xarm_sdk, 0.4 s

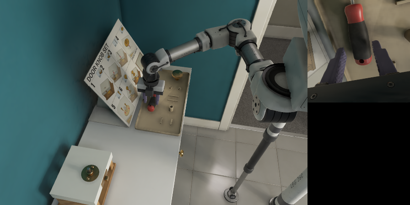R 660 -191 45, 1 0 -100, -100 0 -1, 44. Base. Camera 492 546 926, 13 -63 -76, -98 -19 -1
arm.set_servo_cartesian([659.9, -191.4, 45.2, -179.4, -0.1, -90.2])
arm.set_gripper_position(341)
base.move(0.0, 0.0, 0.0)

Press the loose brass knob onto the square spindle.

arm.set_servo_cartesian([660.1, -191.2, 54.4, -179.5, 0.0, -90.2])
base.move(-0.1, -0.1, 0.0)
